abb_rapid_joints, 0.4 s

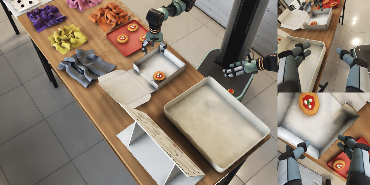R joints 39 9 75 9 -110 63, 611 -296 891, 7 3 -100, 43 -90 1, 74, tips 0 -46 145, 12 45 146, -12 45 146. L joints 24 11 92 64 -97 6, 559 119 955, 15 -79 -60, -96 4 -29, 69, tips 0 44 146, 12 -42 146, -12 -43 147. Torso joints 706. Base. Camera 1581 282 2133, -46 -33 -82, -55 83 -3
T_ROB_R: MoveAbsJ [38.7,8.5,75.0,9.0,-109.8,62.6], vmax, fine, tool0;
T_ROB_R: g_MoveTo 73.7;
T_ROB_R: Set_thumb [0.0,-45.9,145.4];
T_ROB_R: Set_index [11.5,44.7,146.5];
T_ROB_R: Set_middle [-11.5,45.1,146.2];
T_ROB_L: MoveAbsJ [24.2,11.2,92.4,64.0,-97.3,6.4], vmax, fine, tool0;
T_ROB_L: g_MoveTo 69.2;
T_ROB_L: Set_thumb [0.0,43.7,145.5];
T_ROB_L: Set_index [11.5,-42.4,146.3];
T_ROB_L: Set_middle [-11.5,-42.8,146.6];
Set_torso [706.4];
Set_base [0.0,0.0,0.0];

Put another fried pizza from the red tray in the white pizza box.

T_ROB_R: MoveAbsJ [28.2,22.0,88.5,23.0,-114.0,67.4], vmax, fine, tool0;
T_ROB_R: g_MoveTo 75.6;
T_ROB_R: Set_thumb [0.0,-47.3,145.4];
T_ROB_R: Set_index [11.5,46.1,146.4];
T_ROB_R: Set_middle [-11.5,45.5,146.2];
T_ROB_L: MoveAbsJ [24.2,11.2,92.4,64.0,-97.2,6.4], vmax, fine, tool0;
T_ROB_L: g_MoveTo 70.1;
T_ROB_L: Set_thumb [0.0,44.0,145.5];
T_ROB_L: Set_index [11.5,-42.7,146.3];
T_ROB_L: Set_middle [-11.5,-43.2,146.6];
Set_base [0.0,0.1,0.0];
